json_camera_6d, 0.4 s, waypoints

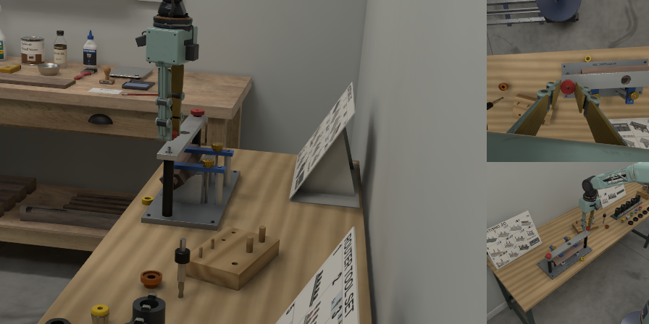R -177 -82 1757, -6 95 30, 31 -27 91, 38. Camera 1558, 6 -95 -30
{"arm": {"position": [-0.177, -0.082, 1.757], "rotation": [-0.948, -0.152, 0.281, 0.313, -0.270, 0.911], "gripper": 0.038}}

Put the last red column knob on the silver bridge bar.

{"arm": {"position": [-0.177, -0.074, 1.759], "rotation": [-0.948, -0.150, 0.282, 0.314, -0.271, 0.910], "gripper": 0.029}}
